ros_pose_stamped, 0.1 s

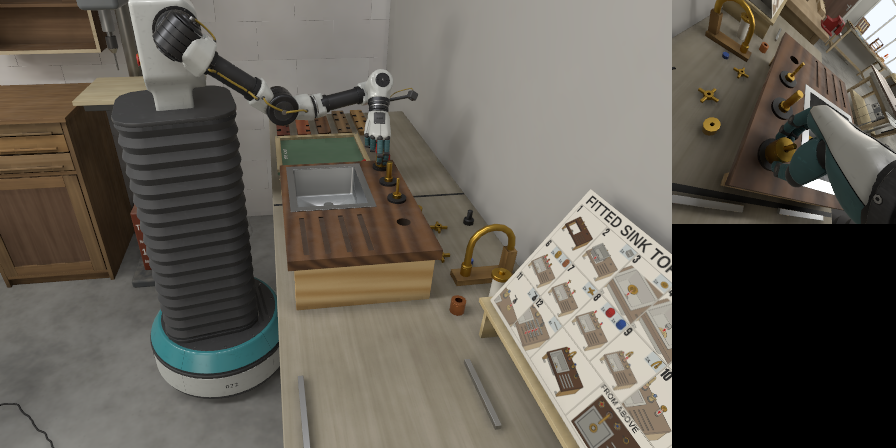R 545 -307 183, -1 0 -100, -35 -94 0, 28, tips 13 25 124, 24 68 126, 6 67 125, -10 42 56, -22 41 51. Base. Camera 4 -1527 786, 26 80 -54, 95 -31 1
pose: {position: {x: 0.5452, y: -0.3073, z: 0.1831}, orientation: {x: 0.984, y: -0.176, z: -0.004, w: 0.001}}
gripper: {position: 0.0276}
thumb: {thumb_x: 0.0127, thumb_y: 0.0249, thumb_z: 0.1242}
index: {index_x: 0.0241, index_y: 0.0678, index_z: 0.1259}
middle: {middle_x: 0.0062, middle_y: 0.0673, middle_z: 0.1250}
ring: {ring_x: -0.0103, ring_y: 0.0420, ring_z: 0.0563}
little: {little_x: -0.0215, little_y: 0.0414, little_z: 0.0511}
base: {forward: 0.0000, left: 0.0000, turn_left: 0.000}

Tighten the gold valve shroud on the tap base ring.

pose: {position: {x: 0.5464, y: -0.3078, z: 0.1842}, orientation: {x: 0.984, y: -0.176, z: -0.007, w: -0.001}}
gripper: {position: 0.0131}
thumb: {thumb_x: 0.0206, thumb_y: 0.0459, thumb_z: 0.1182}
index: {index_x: 0.0224, index_y: 0.0564, index_z: 0.1230}
middle: {middle_x: 0.0060, middle_y: 0.0590, middle_z: 0.1222}
ring: {ring_x: -0.0103, ring_y: 0.0429, ring_z: 0.0554}
little: {little_x: -0.0209, little_y: 0.0409, little_z: 0.0513}
base: {forward: 0.0001, left: 0.0000, turn_left: 0.000}
